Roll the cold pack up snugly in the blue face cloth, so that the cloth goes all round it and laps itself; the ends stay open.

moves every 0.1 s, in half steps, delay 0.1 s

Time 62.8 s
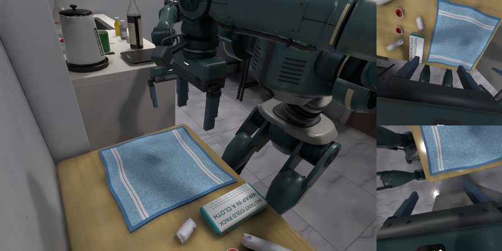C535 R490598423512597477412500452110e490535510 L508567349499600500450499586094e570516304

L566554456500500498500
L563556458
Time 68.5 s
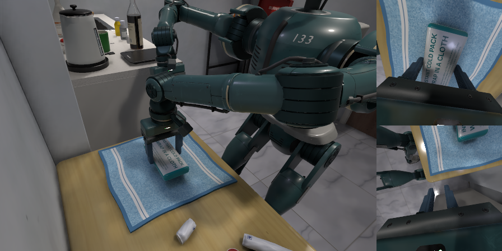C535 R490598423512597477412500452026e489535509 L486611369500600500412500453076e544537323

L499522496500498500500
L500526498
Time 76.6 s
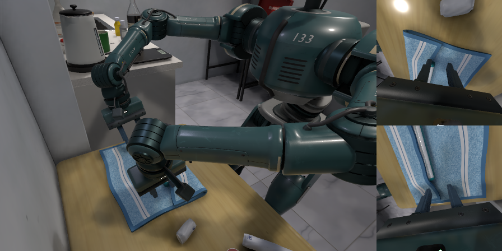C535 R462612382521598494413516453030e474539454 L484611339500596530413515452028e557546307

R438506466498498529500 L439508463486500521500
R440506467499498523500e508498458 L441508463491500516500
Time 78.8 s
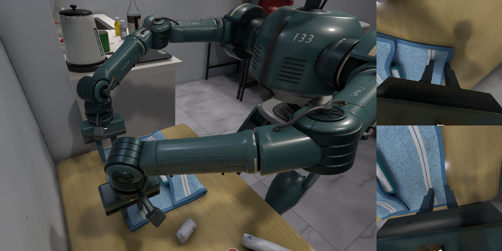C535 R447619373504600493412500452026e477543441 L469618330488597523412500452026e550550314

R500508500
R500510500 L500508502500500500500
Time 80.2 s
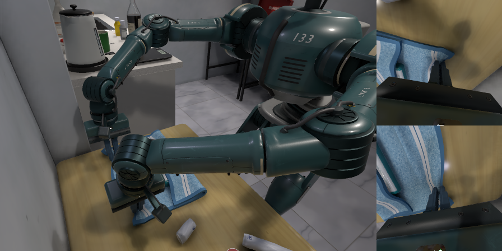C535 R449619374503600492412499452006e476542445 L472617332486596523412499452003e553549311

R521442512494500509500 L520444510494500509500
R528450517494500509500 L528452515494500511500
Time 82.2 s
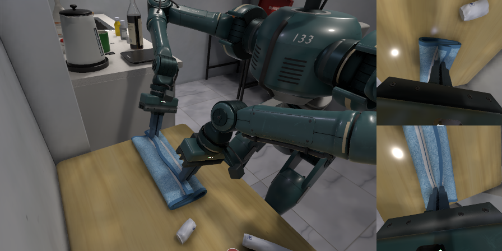C535 R478610390484591462417467454004e477532480 L499609347459591507417466455003e575537295

L498502498
hold
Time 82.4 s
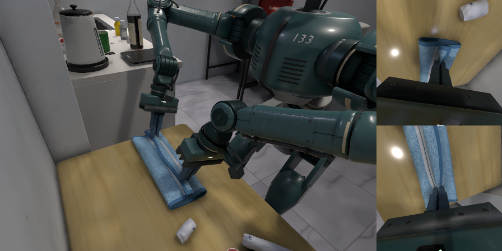C535 R478610390484591462418467454004e476532480 L499609347459591507417466455003e575537295

hold
hold
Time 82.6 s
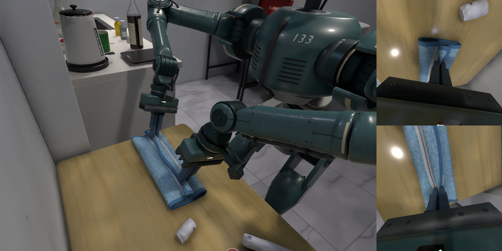C535 R478610390484591462418467454004e476532480 L499609347459591507417467455003e575537295

R500500498500500500537 L500500498500500500537
hold
R500500500
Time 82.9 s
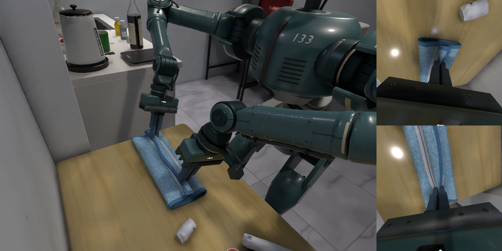C535 R478610390484591462418467454010e476532480 L499609347459591507417467455011e575537295

hold
hold
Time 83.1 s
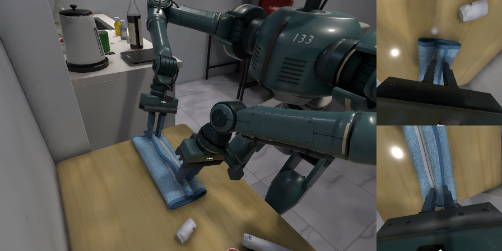C535 R478610390484591462418467454024e476532480 L499609347459591507417467455024e575537295

hold
hold
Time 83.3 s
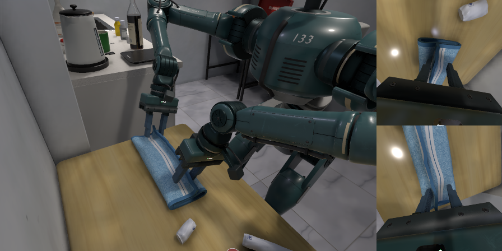C535 R478610390484591462418467454041e476532480 L499609347459591507417467455040e575537295

hold
R509500504501500496500 L509500506501500496500
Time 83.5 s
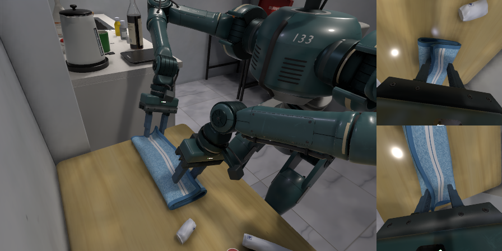C535 R478610390484591462418467454041e476532480 L499609347459591507417466455040e575537295

R525500513506500489500 L528498517506500489500
R544500526510502480500 L546496527510500482500
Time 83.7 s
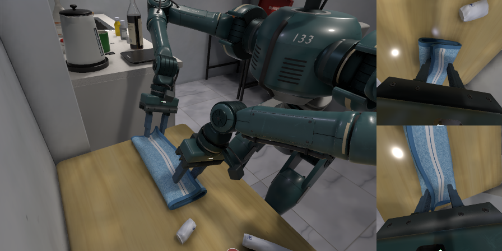C535 R479610391486592463417469454041e477532480 L501609348461592508417469454040e576537295

R562500534515500472500 L562498534515500472500
R559484539518500470529 L563484530516500468530e508486498
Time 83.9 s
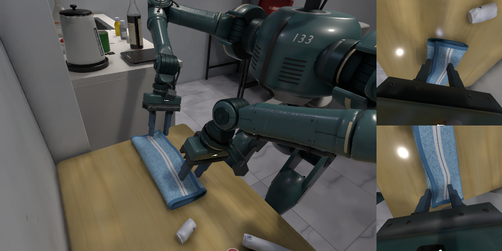C535 R483610393492594466415475454041e477531481 L505609350466594511415475453040e576536295

R539458539518500470500 L554460513516500470500
R516432538512500477500 L540434494514500477500
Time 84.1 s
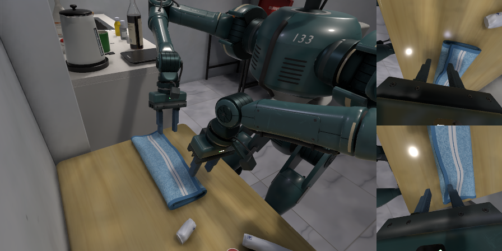C535 R490608398505596473413491452050e478530484 L513606354480596518413491452046e579534294

R499416533506500489500e520468539 L527416480
R488406531 L519406472
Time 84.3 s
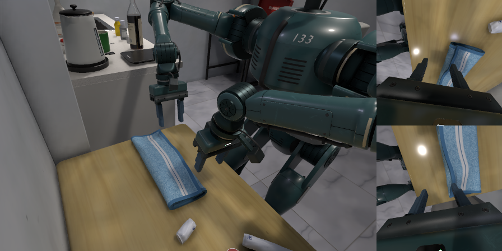C535 R491602401511597476412498452064e479529486 L516601353486597522412498452060e580533293

R486406530 L516406470
R485414528 L515414472
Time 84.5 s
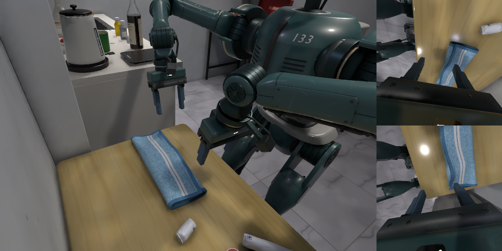C535 R490589405512597477412500452070e483524493 L519588349487597523412499452070e588527292

R486428523 L512428479
R491452514 L507452486
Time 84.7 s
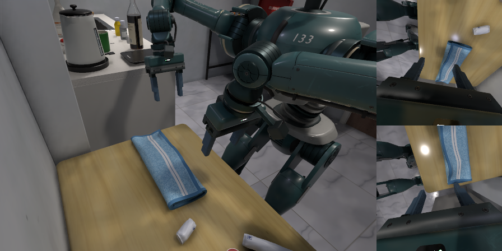C535 R488580408512597477412500452070e485523496 L521579347487597523412499452070e591525292

R495478507 L503478493e507486503
hold
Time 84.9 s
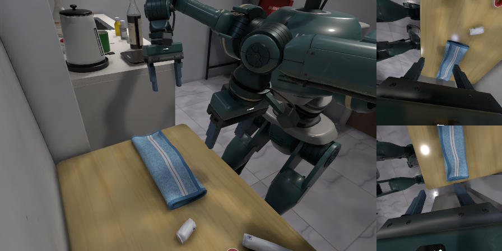C535 R488576409512597477412500452070e485522497 L521574345487597523412499452070e592524292

R500500500
hold
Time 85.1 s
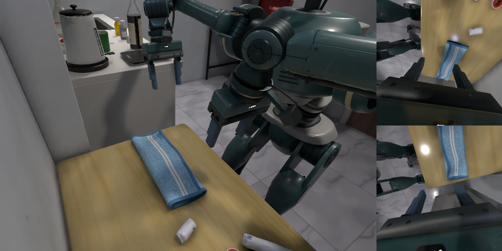C535 R488576410512597477412500452070e485522497 L522574345487597523412500452070e592523292

hold
L500500500
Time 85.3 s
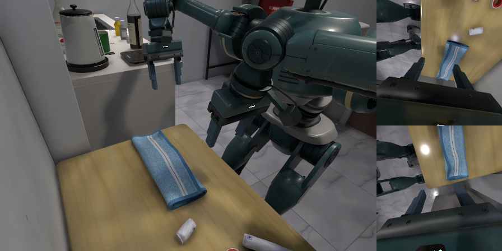C535 R488576410512597477412500452070e485522497 L522574345487597523412500452070e592523292

hold
hold
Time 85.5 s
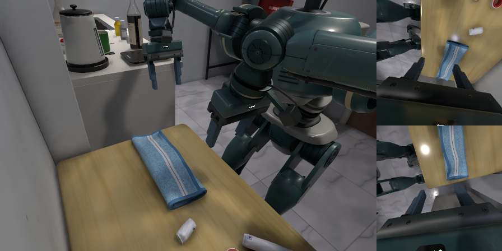C535 R488576410512597477412500452070e485522497 L521574345487597523412500452070e592523292

hold
hold
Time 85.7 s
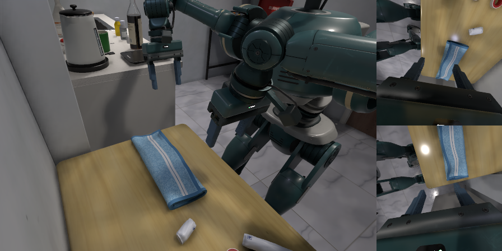C535 R488576410512597477412500452070e485522497 L522574345487597523412500452070e592523292

hold
hold
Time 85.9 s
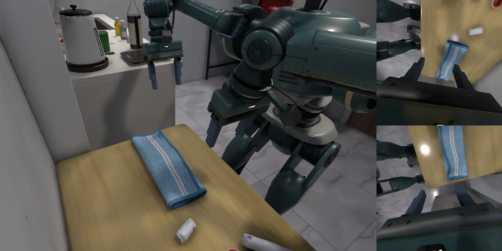C535 R488576410512597477412500452070e485522497 L522574345487597523412500452070e592523292

done
